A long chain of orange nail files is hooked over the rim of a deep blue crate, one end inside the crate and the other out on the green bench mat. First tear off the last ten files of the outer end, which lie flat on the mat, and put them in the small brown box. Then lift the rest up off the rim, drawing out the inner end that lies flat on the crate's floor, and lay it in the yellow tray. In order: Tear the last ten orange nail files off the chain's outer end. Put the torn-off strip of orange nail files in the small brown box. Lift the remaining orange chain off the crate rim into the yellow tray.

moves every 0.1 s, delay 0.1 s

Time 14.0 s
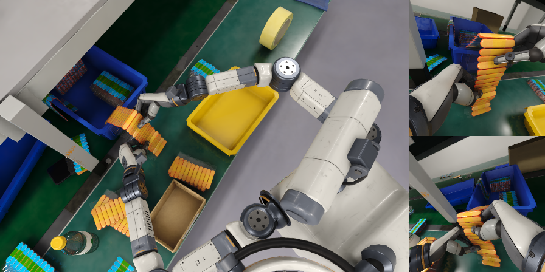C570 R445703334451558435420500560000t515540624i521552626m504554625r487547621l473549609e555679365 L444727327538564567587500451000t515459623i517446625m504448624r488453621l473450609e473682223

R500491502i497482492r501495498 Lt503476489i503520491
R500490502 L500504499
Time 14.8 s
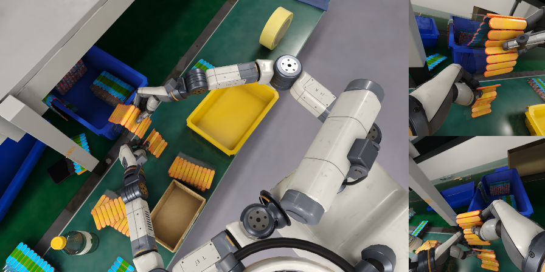C570 R445696336450557435420500561000t515540624i522552626m505554625r488543620l473549609e555676365 L444728327538564567587500451000t516459623i520446626m504448624r488453621l473450609e473682223

hold
hold
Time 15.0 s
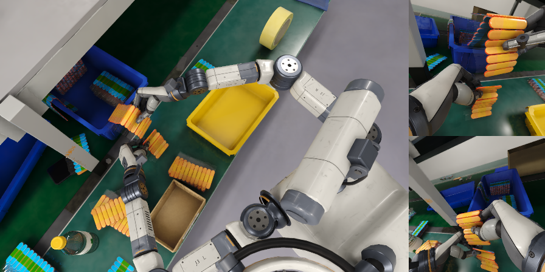C570 R445696336450558435420500561000t515540624i522552626m505554625r488543620l473549609e555676365 L444728327538564567587500451000t516459623i522447626m504448624r488453621l473450609e473682223

hold
hold
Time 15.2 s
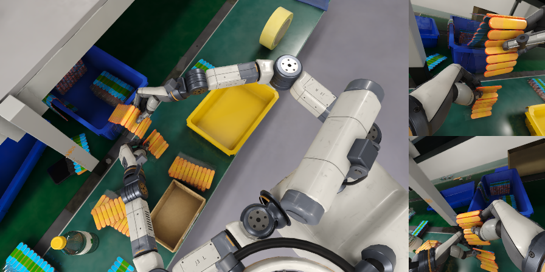C570 R445696336450558435420500560000t515540624i522552626m505554625r488543620l473549609e555676365 L444728327538564567587500451000t516460623i523447626m504448624r488453621l473450609e473682223

hold
Li497519491m500507496r501500500
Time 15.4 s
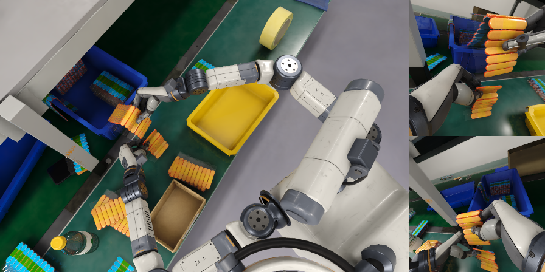C570 R445697336451558435420500560000t515540624i522552626m505554625r488543620l473549609e555676365 L444728327538564567587500451000t516460623i523447626m504448624r488453621l473450609e473682223

hold
hold
